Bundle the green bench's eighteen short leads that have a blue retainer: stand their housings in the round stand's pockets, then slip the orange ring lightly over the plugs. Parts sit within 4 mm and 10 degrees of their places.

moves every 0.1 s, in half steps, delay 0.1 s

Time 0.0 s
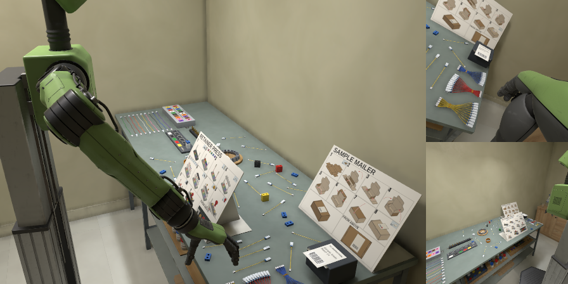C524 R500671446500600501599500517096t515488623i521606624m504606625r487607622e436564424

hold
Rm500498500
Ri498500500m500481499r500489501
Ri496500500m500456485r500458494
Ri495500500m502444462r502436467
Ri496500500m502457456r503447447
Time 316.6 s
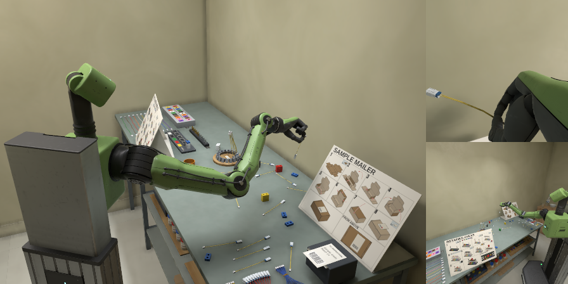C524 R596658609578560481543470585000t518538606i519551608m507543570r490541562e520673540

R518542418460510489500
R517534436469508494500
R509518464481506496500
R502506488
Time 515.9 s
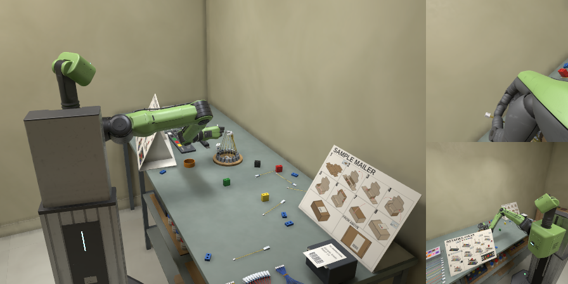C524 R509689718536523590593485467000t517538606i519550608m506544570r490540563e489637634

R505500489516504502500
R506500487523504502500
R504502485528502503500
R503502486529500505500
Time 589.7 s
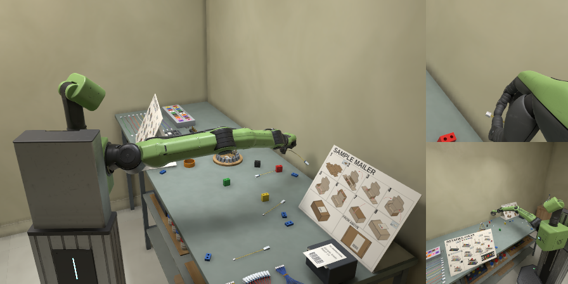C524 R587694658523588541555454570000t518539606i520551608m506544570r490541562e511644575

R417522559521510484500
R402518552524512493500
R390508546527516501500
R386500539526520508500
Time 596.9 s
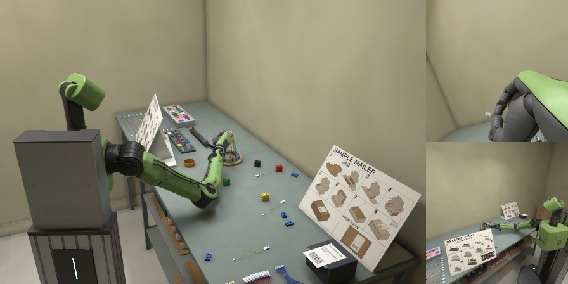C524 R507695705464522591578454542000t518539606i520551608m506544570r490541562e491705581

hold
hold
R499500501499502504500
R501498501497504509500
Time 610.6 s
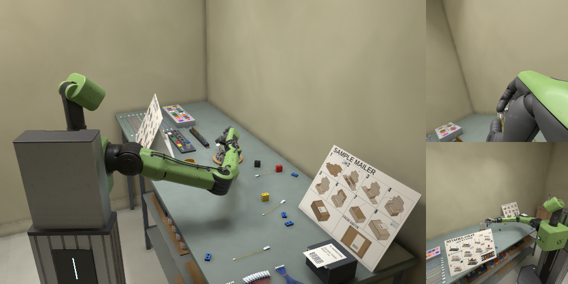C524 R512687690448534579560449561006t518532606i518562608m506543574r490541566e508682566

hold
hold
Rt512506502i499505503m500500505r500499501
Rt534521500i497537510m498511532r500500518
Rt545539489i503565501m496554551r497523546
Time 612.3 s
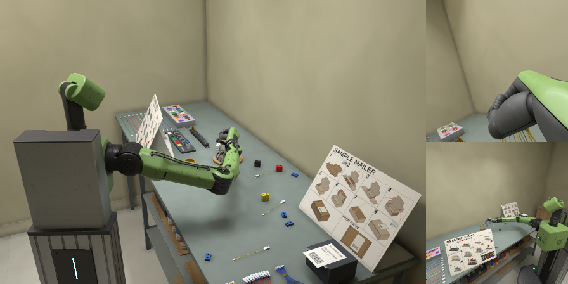C524 R512686690448534579560449562000t532557585i517553626m506545584r489541580e508681567

R501502499499502499500t498497499i501495499r500500495
R514516497491508494500m500500497
R528530494483518492500
R545544488474526486500
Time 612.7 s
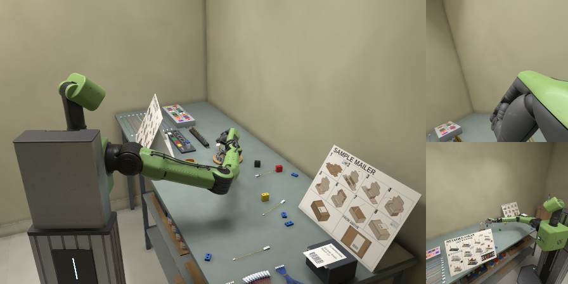C524 R514688690451537579561450561000t522544581i517548625m506544575r490540566e508681566

R556552482472532481500
R561554475469534478500
R562552468467536476500
R562546463467534473500
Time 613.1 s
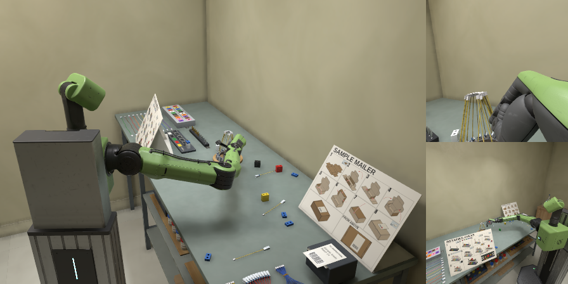C524 R526699686474557578568454557000t522544581i518546624m506544575r490540566e510674563

R560540458467534471500
R556532454469534469500e507448504
R553526451470534468500e504452510
R549518447470532465500e503452514
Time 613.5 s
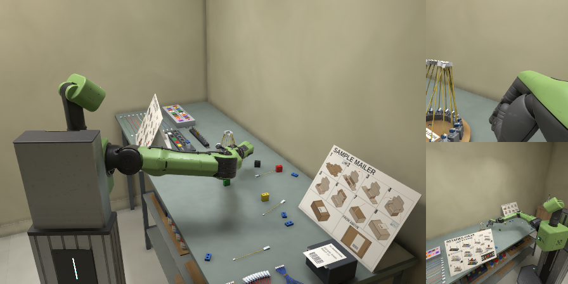C524 R540709677506576565572451550000t522544581i518546624m506544575r490540566e512663563

R545514446471530464500e502460516
R538504447474528464500e500486506
R532500447476526465500e500476514
R522496455480522469500e497460525
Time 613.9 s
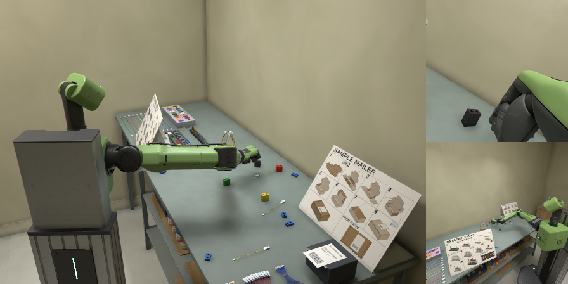C524 R551712665540581543568442545000t522544581i518546624m506544575r490540566e512657565

R514494466484516473500
R505496480491510486500
R503498491
hold
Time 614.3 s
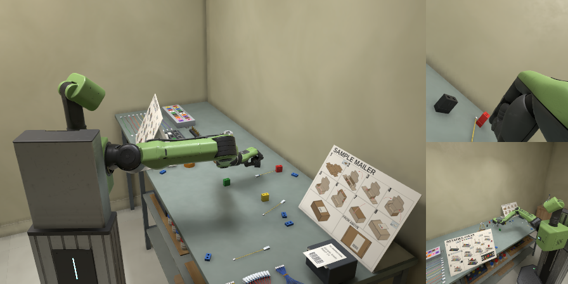C524 R555711657558576528563436544000t522544581i518546624m506544575r490540566e512650570

R501500499499500499500
hold
R499500501500500500500
hold
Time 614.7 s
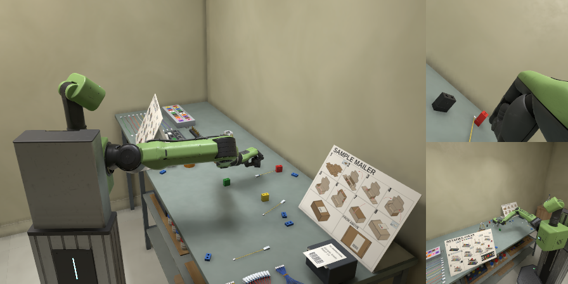C524 R556711657559576528563436544000t522544581i518546624m506544575r490540566e512650570

hold
hold
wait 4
R509516506494492503500
R514534511490484507500
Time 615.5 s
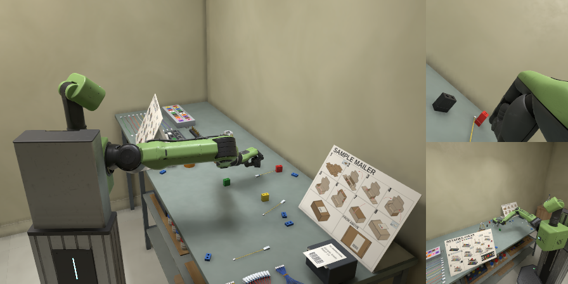C524 R556711657559576528563436544000t522544581i518546624m506544575r490540566e512650570

R513544510487484510500
R506544506486486509500
R503536503487488507500
R501526499492492506500
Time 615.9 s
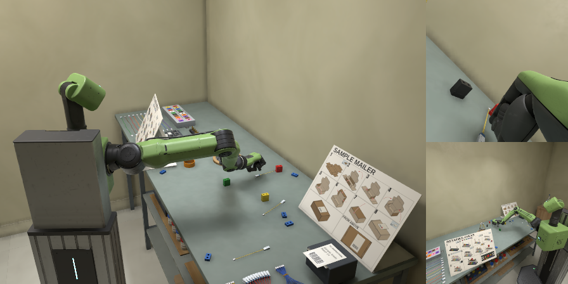C524 R558720659550582527560444557000t522544581i518546624m506544575r490540566e511646575

R501520499494494506500
R501514499496496504500
R500508500
hold
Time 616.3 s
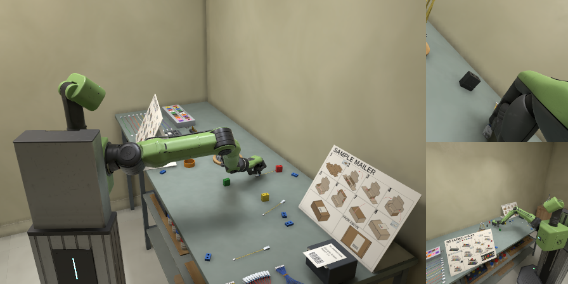C524 R558724659546585525560449562000t522544581i518547624m506544575r490540566e510646578

hold
hold
R493500499
R487498499
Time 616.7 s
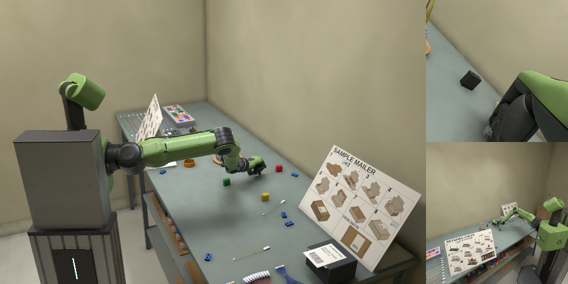C524 R558724659546585525560449562000t522544581i518547624m506544575r490540566e510646578

R486498497501502499500
R484500496
R479500496
R473500496501502499500
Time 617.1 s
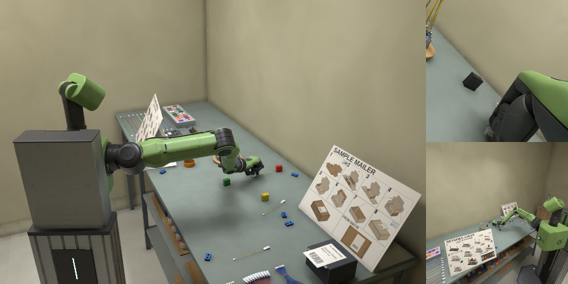C524 R555724658547584526560448561000t522544581i518547624m506544575r490540566e510646577

R470500496
R472500497
R473498496
R472500495499500499500
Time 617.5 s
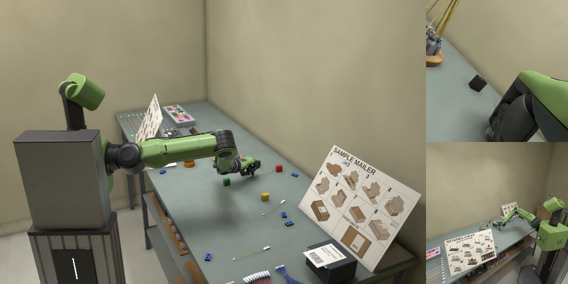C524 R549724657548584526560447560000t522544581i518547624m506544575r490540566e511647575

R472500495
R472500497
R472500497500500500500
R470500496
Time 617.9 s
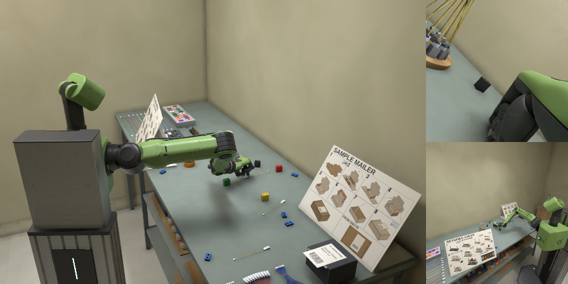C524 R543724656549584526559447560000t522544581i518547624m506544575r490540566e511648574

R472500495
R473500496499498499500
R483500497
R494498500500500500500
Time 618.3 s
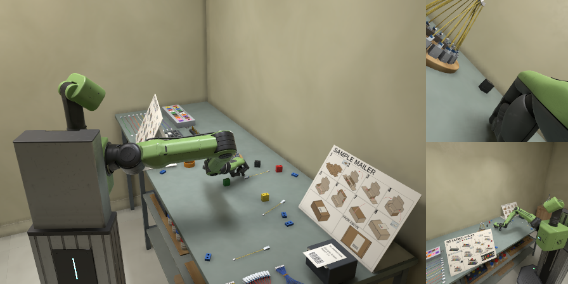C524 R537724656549583526559447561000t522544581i518547624m506544575r490540566e511648574

R500490500503502500500
R500480500506506497500
R499468499508508494500
R497458500510512493500
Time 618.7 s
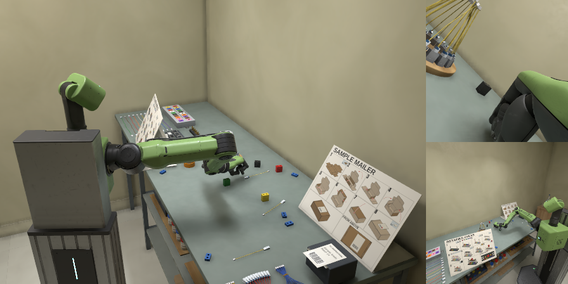C524 R537722655550583526559445559000t522544581i518547624m506544575r490540566e511648573

R496450499513514490500
R499448499513512490500
R497466500507508493500
hold
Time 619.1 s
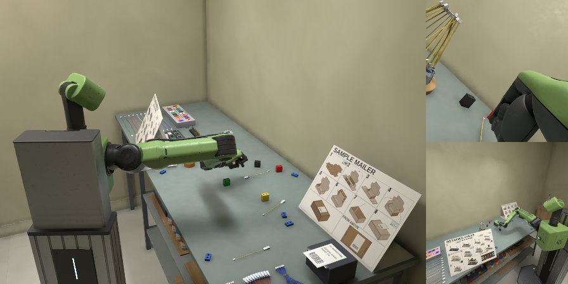C524 R536711655558576528561436548000t522544581i518547624m506544575r490540566e512649571

hold
hold
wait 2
Rt499501502i499504501
Rt499499516i498518504
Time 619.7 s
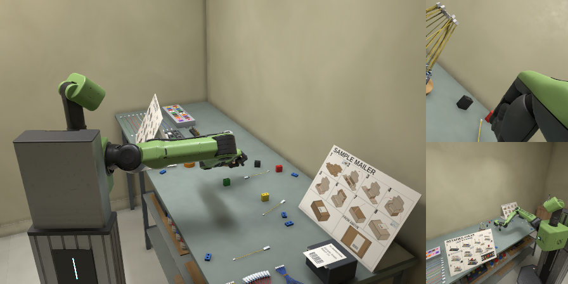C524 R536711655559576528560436547000t522544581i518547624m506544575r490540566e512648571

Rt497482538i497535505
Rt494454541i497547501
Rt495449527i499543497
Rt497460508i500530495
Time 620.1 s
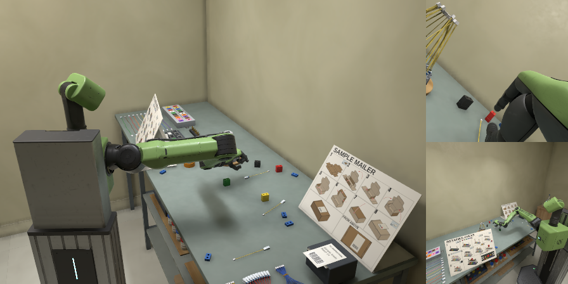C524 R536711655559576528560436547030t517518622i515582629m506544575r490540566e512648571

Rt499481499
Rt500492498
Ri500503499
hold
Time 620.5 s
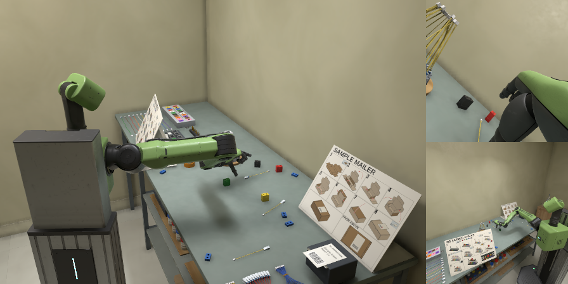C524 R536711655559576528560436547071t515489623i515605624m506544575r490540566e512648571

R513488501506504500500t500509501i500492501
R535472501513512498500t500516501i500489502
R559454497521522498500t500516498i500488501
R579438491528532497500t500513493i500487493
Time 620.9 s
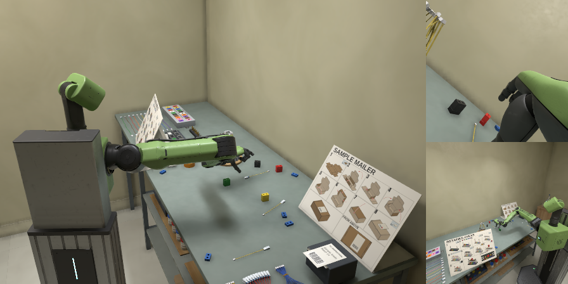C524 R542707656561574529563433540056t515499624i515596625m506544575r490540566e512649570

R592432481533538498500t500513484i500489490
R593436471535540501500t501510485i501488483
R591444461537542502500t501511489i501490488
R587452454535544504500t501511495i501490492
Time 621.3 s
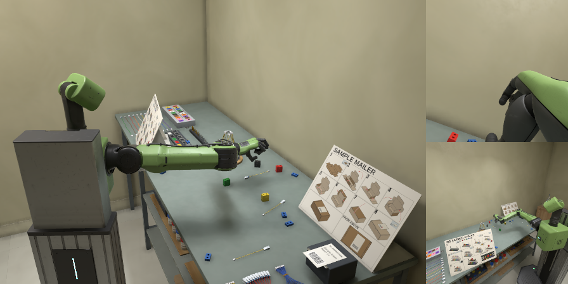C524 R561693651568567528569428504032t516515609i516580612m506544575r490540566e512657565

R580466447533544507500t501510499i501490498
R572480444533542510500t501508500i501492500
R563494444533542512500t499498500i500500499m500500499r500501499
R553506446531542517500t499496500i500497500m500500499r500501500
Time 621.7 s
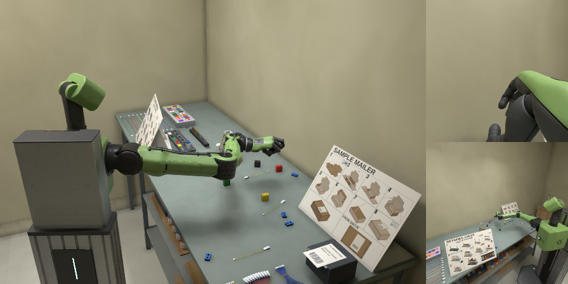C524 R578687640572566522569437465015t517526607i517569608m506544574r490540566e512665565

R540520450530542521500t500503500i500496500m500499500
R531532457530540524500t500499500i500497500m500500499r500500499
R518544467527538527500t500502500i500497500m500500501r500499500
R504554476526536531500t500501500i500499500
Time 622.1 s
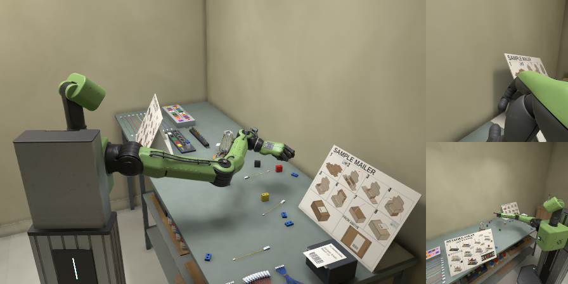C524 R586693630566573517562460433015t517525607i517567608m506543573r490541565e509675570

R491560489524534532500t500501499i500498499m500500499r500500499
R479562504524532535500t501502500i500499500m500500501r500500501
R469558517520526534500t500501499i500498499m500500499r500501500
R465546524516520530500m500500499r500500499
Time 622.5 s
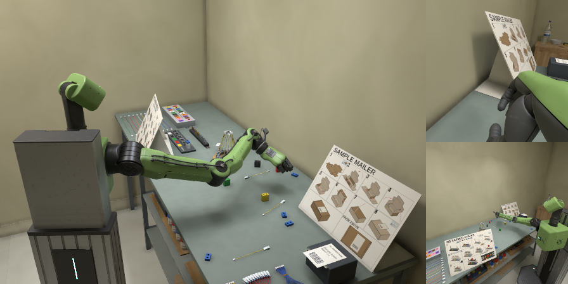C524 R583706629550585517549488414013t517526606i517565607m506543574r490540565e505681582

R472530520510512521500t500501500i500499500m500501500r500500501
Ri500499500m500500499r500500499
R497502500m500500501r500500501
Rt501502500i500501500m500500501
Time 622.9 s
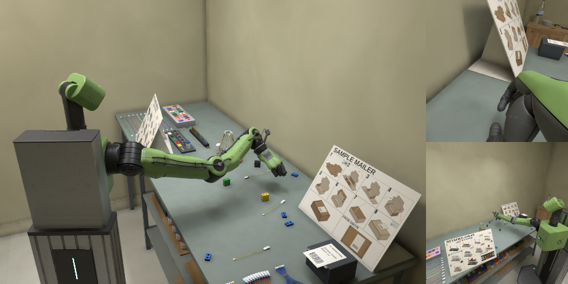C524 R578712633540590519544499410012t517527606i518564607m506544573r490540565e502682590

R500500500
hold
B500500501
B504500511
B510500528
